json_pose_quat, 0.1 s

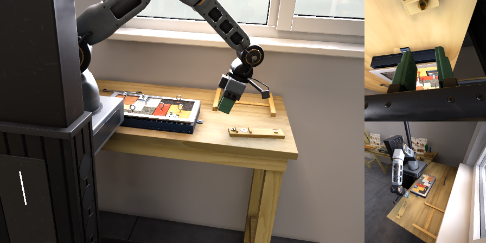R 244 -424 93, -1 32 -95, -100 -4 0, 30. Base. Camera -794 -443 497, 90 14 -41, 17 -99 4
{"arm": {"position": [0.244, -0.424, 0.093], "rotation": [0.111, -0.711, 0.684, 0.117], "gripper": 0.030}, "base": [0.000, 0.000, 0.000]}

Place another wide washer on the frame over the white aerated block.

{"arm": {"position": [0.246, -0.473, 0.077], "rotation": [0.142, -0.711, 0.673, 0.147]}}
